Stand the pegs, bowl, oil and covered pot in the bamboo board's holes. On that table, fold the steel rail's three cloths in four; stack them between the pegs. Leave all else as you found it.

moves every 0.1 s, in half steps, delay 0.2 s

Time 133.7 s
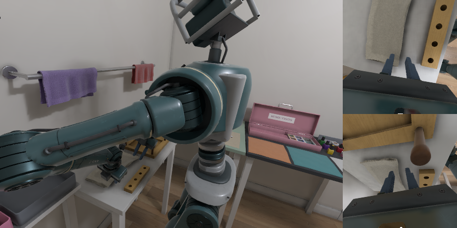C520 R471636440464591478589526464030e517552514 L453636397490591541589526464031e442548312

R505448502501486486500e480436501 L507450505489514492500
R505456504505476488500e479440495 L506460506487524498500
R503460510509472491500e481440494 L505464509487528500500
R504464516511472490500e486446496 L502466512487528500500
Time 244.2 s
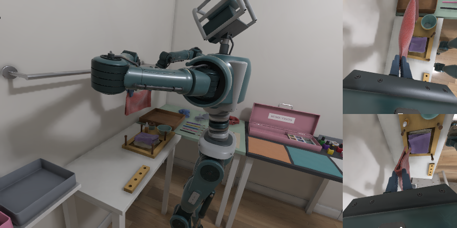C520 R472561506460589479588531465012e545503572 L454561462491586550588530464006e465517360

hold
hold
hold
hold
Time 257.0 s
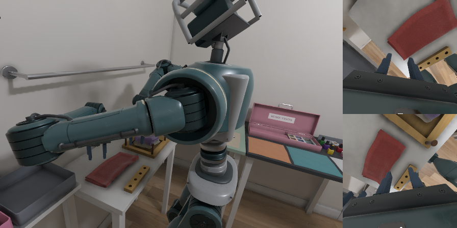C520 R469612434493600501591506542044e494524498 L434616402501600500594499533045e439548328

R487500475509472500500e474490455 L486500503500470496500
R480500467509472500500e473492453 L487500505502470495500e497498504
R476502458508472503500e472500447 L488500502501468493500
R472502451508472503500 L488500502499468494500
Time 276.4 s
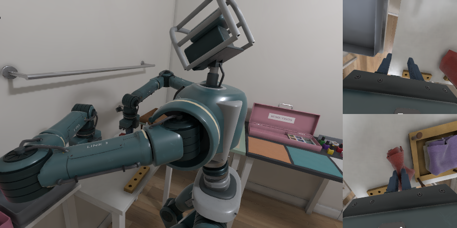C520 R458613448497599510537492592009e499539503 L430614390500600499538501593044e441559316

R520442530497500499500e543466529
R520450534496500500500
R522462538
R524474546502500499500
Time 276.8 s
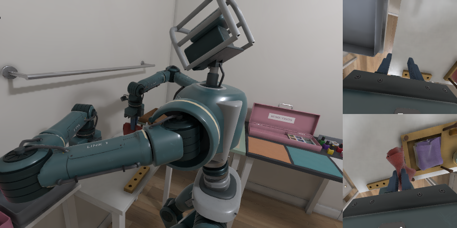C520 R463600454496600508537494593009e507532509 L430614390500600499538501593044e441559316

R525482552505500497500
R527486560507500496500
R530488566507500496500
R531492567508500498500
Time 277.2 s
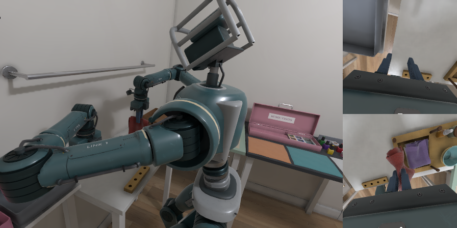C520 R468595464497599510537492593009e517530515 L430614390500600499538501593044e441559316

R529494564508502498500
R526498558507502496500e545498517
R522500554509500495500
R520504551512500496500
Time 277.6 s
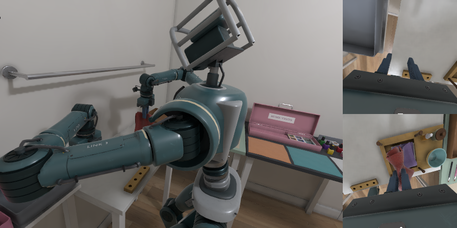C520 R474593478499599515537487592009e528531521 L430614390500600499538501593044e441559316

R521506548512500496500
R520510546509500495500
R518510543509500495500
R513510534510500497500
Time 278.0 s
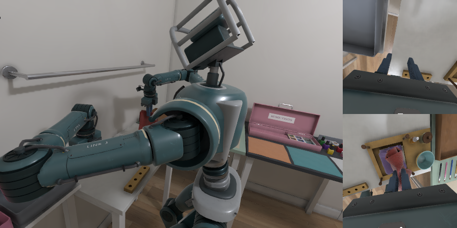C520 R479594489502598522537479591009e535531523 L430614390500600499538501593044e441558316

R509508520
hold
R501500502502500499500
hold
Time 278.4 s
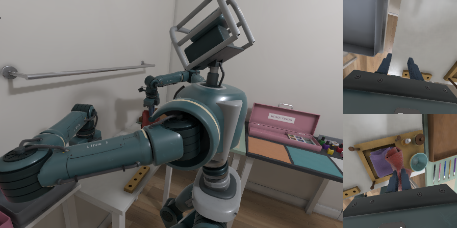C520 R481596495503596526536474590009e539533524 L430614390500600499538501593044e441558316

hold
hold
hold
hold
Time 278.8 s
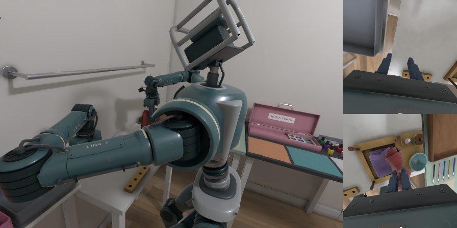C520 R481596495504596527536474590009e539533524 L430614390500600499538501593044e441558316

hold
hold
hold
hold
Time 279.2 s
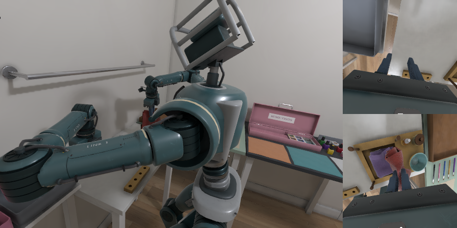C520 R481596495504596527536474590009e539533524 L430614390500600499538501593044e441558316

hold
hold
hold
R502506504
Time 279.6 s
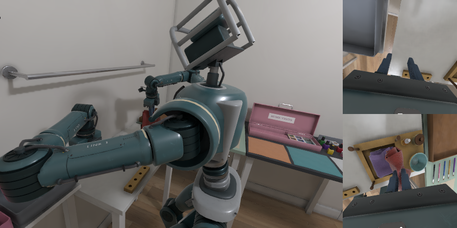C520 R481596495504596527536474590009e539533524 L430614390500600499538501593044e441558316

R504514507
R505520509
R504522507
R503524505
R499524503
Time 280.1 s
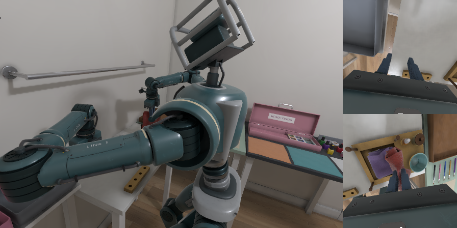C520 R482598496504596527536474590009e540534525 L430614390500600499538501593044e441558316

R498522496500502500500
R496520493
R494518485
R492518481
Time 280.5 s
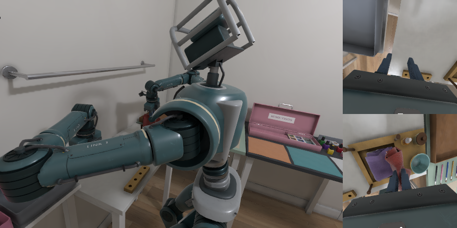C520 R482603496504596527536474589009e540536525 L430614390500600499538501593044e441558316

R491518478
R491518478503500501500e470494491
R491518478e467496488
R491516478502500499500
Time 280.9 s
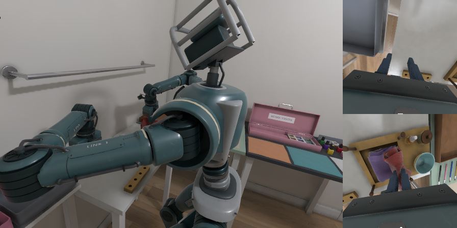C520 R480607493504596527537474589009e535537524 L430614390500600499538501593044e441558316

R492518481502500499500 L500500500
R496520484
R495522487502500499500
R495522491504500498500
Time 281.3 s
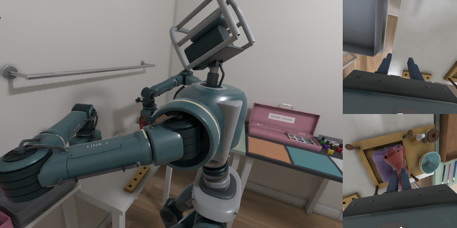C520 R478611488504596528537472589009e529537522 L430614390500600499538501593044e441558316

R496520493
R498514496
hold
R500502500
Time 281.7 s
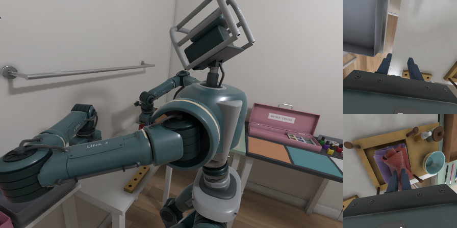C520 R478615486505595530536471588009e525539521 L430614390500600499538501593044e441558316

hold
hold
R500504496
R498508492
R497512490
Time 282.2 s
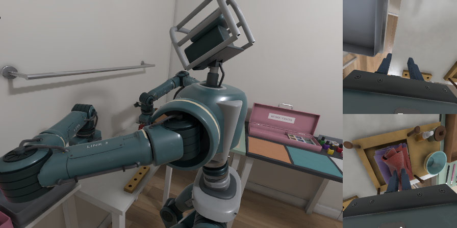C520 R478616486505595530536471588009e524539521 L430614390500600499538501593044e441558316

R496516488
R495516487
R495516487
R496516488
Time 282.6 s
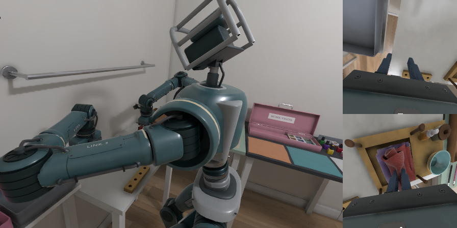C520 R477619483505595530536471588009e522540520 L430614390500600499538501593044e441558316

R496516488
R494514489498500501500
R495514491
R497510495498498501500
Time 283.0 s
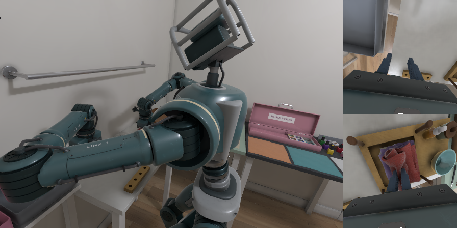C520 R476623480505595529536471589009e519542518 L430614390500600499538501593044e441558316

R500506496
R501504497
R499502498
hold
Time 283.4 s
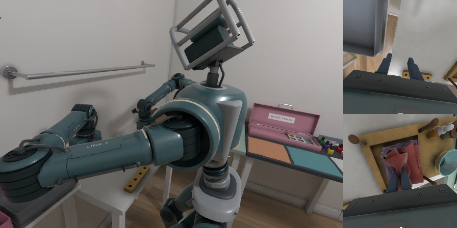C520 R475624479504596528536472589009e518543518 L430614390500600499538501593044e441558316

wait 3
R499500498
R498500496498502501500
R498500492
R497502490498502501500
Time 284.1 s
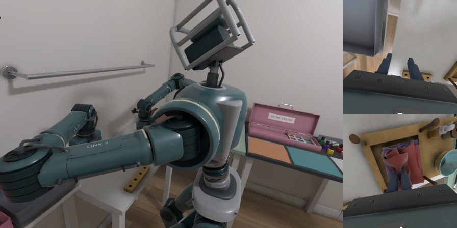C520 R475624479504596528536472589009e517544518 L430614390500600499538501593044e441558316

R497502490498500501500
R497500495
hold
hold
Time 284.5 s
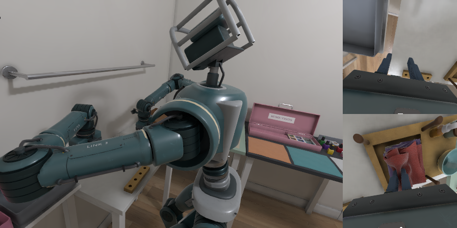C520 R475625477503596527537474589009e517544517 L430614390500600499538501593044e441558316

hold
R497498495495500503536
R495496491489500506500
R496494488487500505500
R495494487488500504500
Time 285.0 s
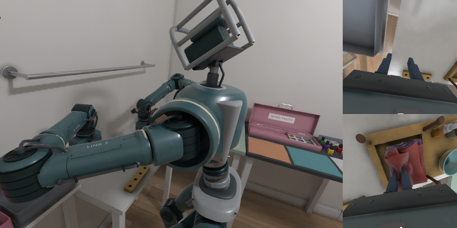C520 R474624476502597524537477590016e517544517 L430614390500600499538501593044e441558316

R493494488488500504500
R494494489489500506500
R496492493493500504500
R500488496496500502500
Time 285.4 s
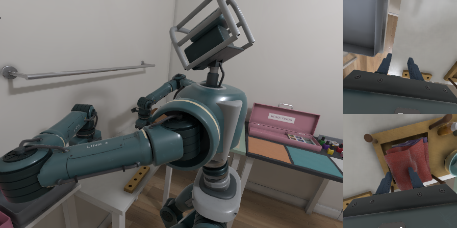C520 R473623474499599516538486592045e520544519 L430614390500600499538501593044e441558316

R499480498496500502500
R499472498496500502500
R499464498496500500500
R500458500
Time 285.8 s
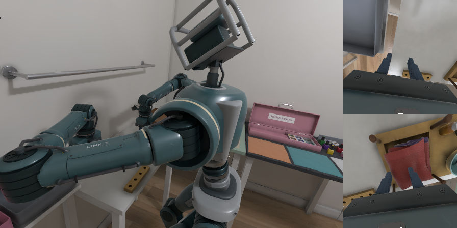C520 R473620473497599512538490592045e522543520 L430614390500600499538501593044e441558316

R502452504496500502500e518472504
R505446504e521472505
R506438508496500502500
R507434512
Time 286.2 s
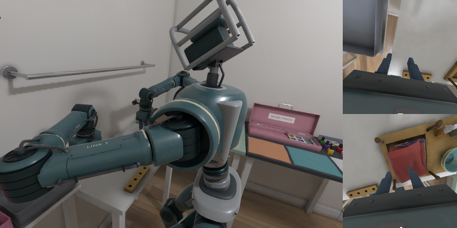C520 R473610473496599510538492592045e525539521 L430614390500600499538501593044e441559316

R507442512497500499500
R507456510497500499500
R503476505
R501492502
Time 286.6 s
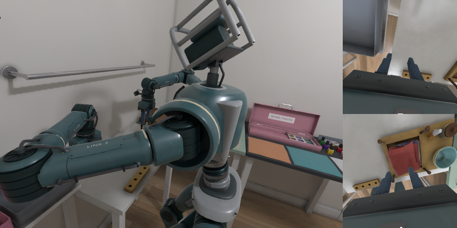C520 R474598475496600508538495592045e531535522 L430614390500600499538501593044e441558316

hold
hold
R505498497500498500540 L507492501500500500540
R512496496500498500540 L519482501500500500540
R520494494501500502540 L530472500503500501540
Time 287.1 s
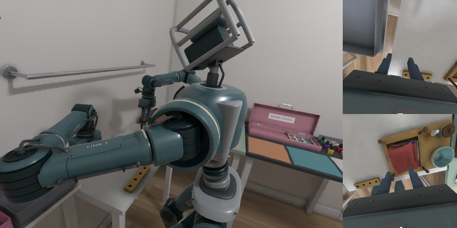C520 R474596476496600507538495592045e532534523 L430614390500600499538501593044e441559316

R523492492500500500540 L538466498503500501540
R525492491498500501540 L542466494500500500540
R527492490498500501538 L543468491500500500534
R528492490 L543472487
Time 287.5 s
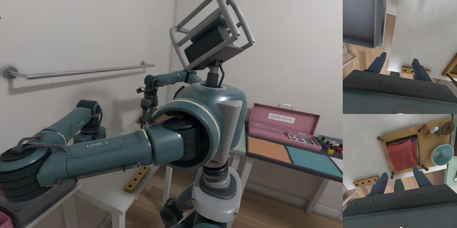C520 R478594475495600507537495593072e534534523 L436609390500600501538500593076e441557315

R527492490 L543476484
R520492491 L543480479
R515494494 L542482478
L536486479e507484487
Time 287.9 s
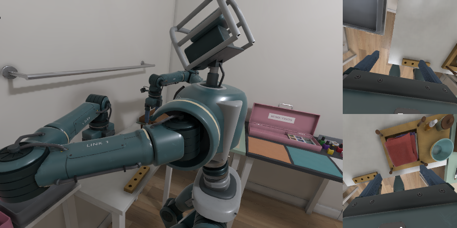C520 R484593472495600507537496593108e538534524 L445603388499600501538500593110e442555313

Re503496501 L527490483
L514496493
hold
L500500500
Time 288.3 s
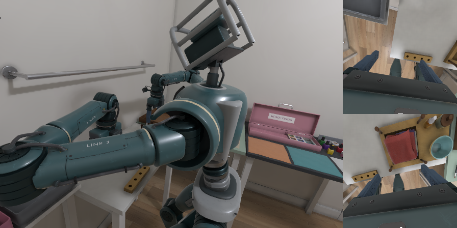C520 R486592472495600506537496593110e539533524 L452599384499600501538500593110e443552309

hold
B499500500
B493500500
B481500500
B466500500
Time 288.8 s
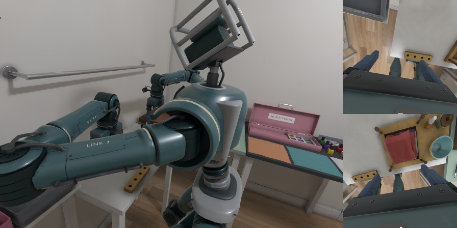C520 R485592472495600506537496593110e539533524 L453599383500600501538500593110e443552309

R505498497 B453500500
B444500500
L502500499 B438500500
B436500500
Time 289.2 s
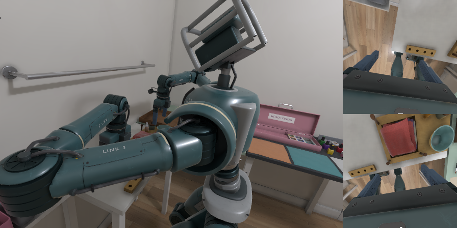C520 R497592467495600506537496593110e550533520 L464599379500600501538500593110e455552304

B438500500
B444500500
B453500500
B464500500
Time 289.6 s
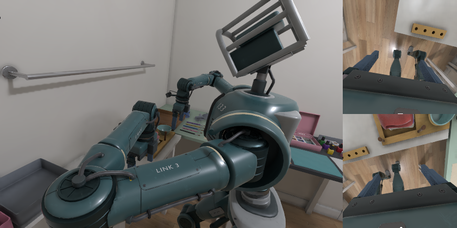C520 R522592457495600506537496593110e575533510 L489599369500600501538500593110e479552294

B477500500
hold
hold
hold
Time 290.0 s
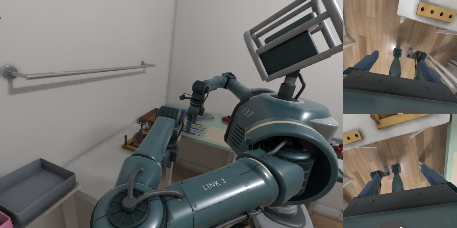C520 R537592451494600507537496593110e590533504 L505599363499600501538500593110e495552288

hold
hold
hold
hold
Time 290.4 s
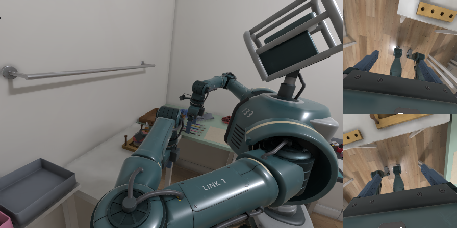C520 R537592451495600506537496593110e590533504 L504599363500600501538500593110e494552289

hold
hold
hold
hold
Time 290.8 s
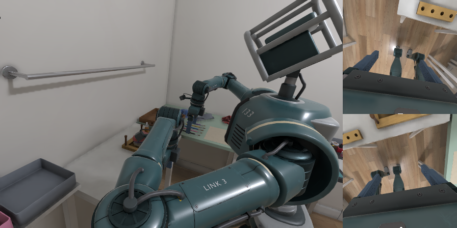C520 R537592451495600506537496593110e590533504 L504599363500600501538500593110e495552289

hold
hold
hold
hold
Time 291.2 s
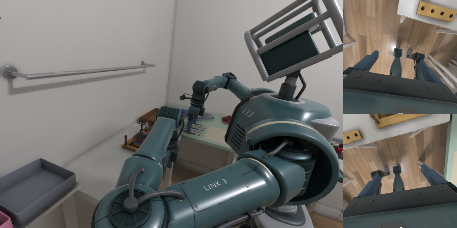C520 R537592451495600506537496593110e590533504 L504599363500600501538500593110e495552288

hold
hold
hold
hold
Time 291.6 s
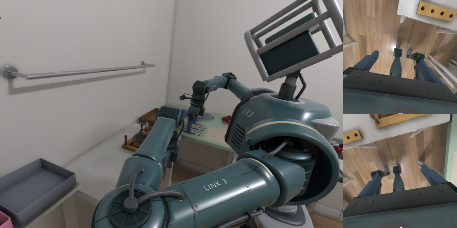C520 R537592451495600506537496593110e590533504 L504599363500600501538500593110e495552288

done
